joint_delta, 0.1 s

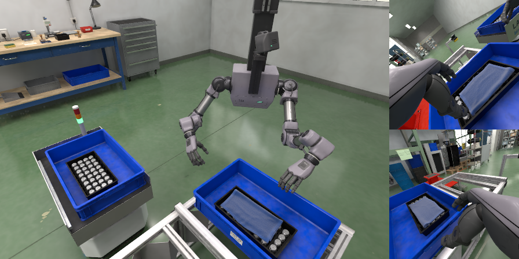R joints 13 31 124 51 -76 49, 530 -250 223, 11 69 -71, 99 -15 0, 75, tips 15 2 124, 25 92 125, 5 92 125, -15 92 122, -37 92 108. L joints 53 2 79 38 -93 -36, 690 163 265, 15 -17 -97, -62 75 -23, 75, tips 15 -2 125, 25 -92 126, 5 -92 125, -15 -92 122, -37 -90 109. Torso joints 141. Base. Camera 1453 -132 1046, -81 -15 -56, -18 98 0

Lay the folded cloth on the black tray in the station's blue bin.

R494509500505511503501t500500500i500500500m500500500r500500500l500500500 L501501501502497501501t500500500i500500500m500500500r500500500l500498500 B500500500
